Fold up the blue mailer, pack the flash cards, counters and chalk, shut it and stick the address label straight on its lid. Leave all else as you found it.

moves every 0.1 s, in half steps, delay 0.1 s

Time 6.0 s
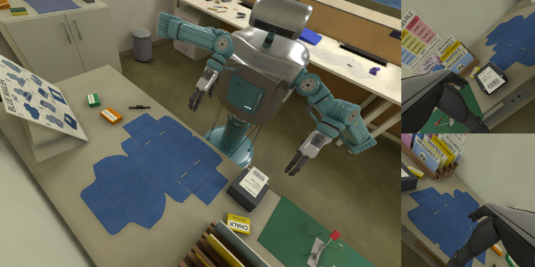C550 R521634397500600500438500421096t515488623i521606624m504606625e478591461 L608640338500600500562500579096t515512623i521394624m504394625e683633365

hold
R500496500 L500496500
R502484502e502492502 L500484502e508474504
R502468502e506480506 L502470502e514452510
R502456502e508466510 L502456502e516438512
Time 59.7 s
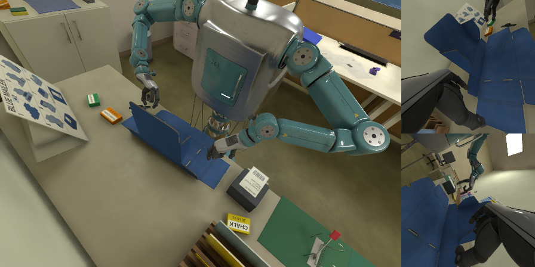C550 R464653403498582443562456435039t515509615i515584616m506543574e445599511 L541654344502600500599498516050t515497625i515409625m506456574e636597333

R484514520509502462500
R484514520509502462500
R486514518507502466500
R488510516507502472500e510520500
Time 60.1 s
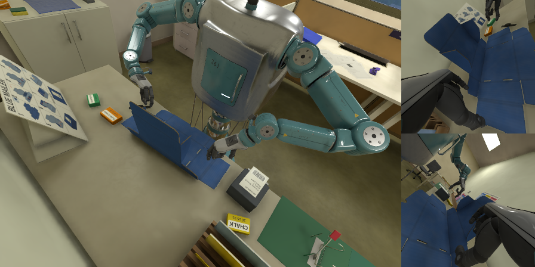C550 R462656407521583448547445431039t515509615i515584616m506543574e447603512 L541654344502600500599498516050t515497625i515409625m506456574e636597333

R494506510
R498502502502500496500
hold
R500502500500500500500
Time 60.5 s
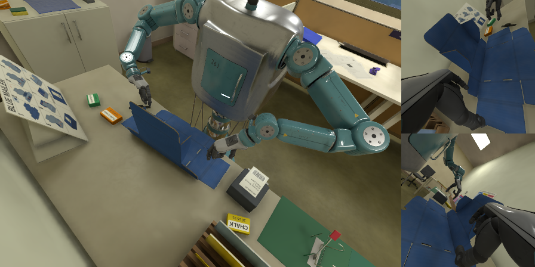C550 R461657409528582450541442429039t515509615i515584616m506543574e449605513 L541654344502600500599498516050t515497625i515409625m506456574e636597333

hold
R500500500
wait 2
L502500502
R502500502
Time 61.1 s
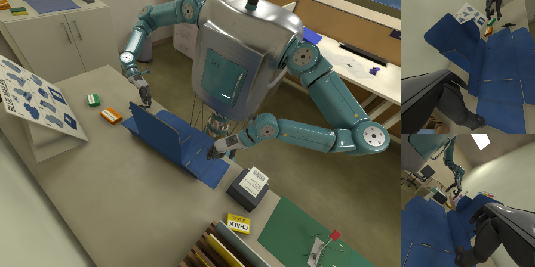C550 R461657409528582450541442429039t515509615i515584616m506543574e449605512 L541654344502600500599498516050t515497625i515409625m506456574e636597333

hold
hold
hold
B498499501
B489497506
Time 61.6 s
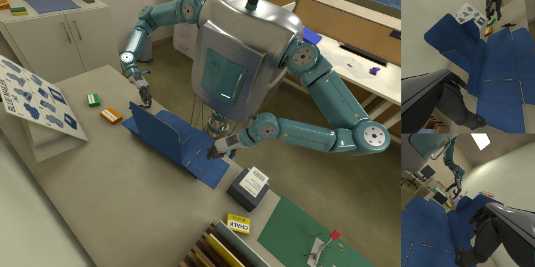C550 R461657409528582450541442429039t515509615i515584616m506543574e449605513 L542654344502600500599498516050t515497625i515409625m506456574e636597333

B474492514
B460487521
B451484525
B450484526
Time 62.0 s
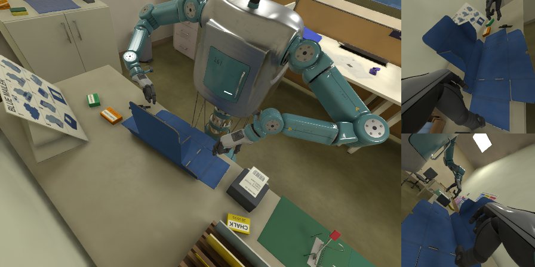C550 R466657415530582451544442431039t515509615i515584616m506543574e450605518 L549655353502600501598498520050t515497625i515409625m506456574e644597346

B456486523
B467490517
B483495509
hold
